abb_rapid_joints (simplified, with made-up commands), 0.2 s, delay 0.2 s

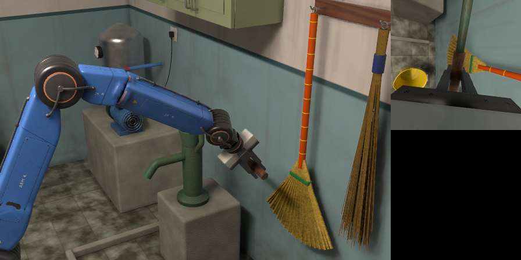R joints 27 21 99 26 24 -117, 1059 -415 706, 63 -12 -77, 71 -31 63, 27. Camera -107 -1263 1501, 65 64 -41, 70 -72 -2
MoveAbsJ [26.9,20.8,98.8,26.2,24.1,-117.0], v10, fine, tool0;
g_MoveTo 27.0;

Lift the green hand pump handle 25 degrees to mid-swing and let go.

MoveAbsJ [24.8,17.5,95.3,6.0,26.9,-102.9], v500, fine, tool0;
g_MoveTo 0.1;
